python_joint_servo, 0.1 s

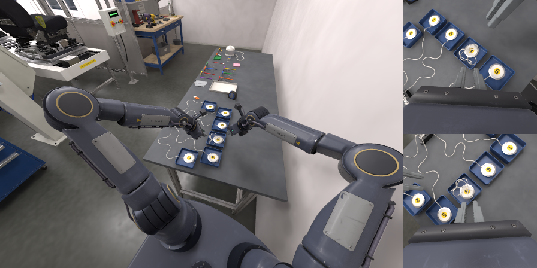R joints -5 59 44 79 126 -46 1, 546 128 144, 23 45 -87, 87 -50 -3, 14. L joints 66 23 62 120 134 -22 -22, 471 256 141, 52 -27 -81, -64 -75 -16, 18. Torso joints 540. Camera 40 38 700, 57 31 -76, 47 -88 0
right.servo_j([-0.082, 1.033, 0.765, 1.386, 2.201, -0.809, 0.020])
right.gripper.move(0.014)
left.servo_j([1.158, 0.406, 1.079, 2.096, 2.344, -0.386, -0.388])
left.gripper.move(0.018)
torso.move(0.540)

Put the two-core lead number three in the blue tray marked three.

right.servo_j([-0.080, 1.027, 0.772, 1.383, 2.208, -0.821, 0.015])
left.servo_j([1.186, 0.400, 1.111, 2.095, 2.367, -0.398, -0.407])
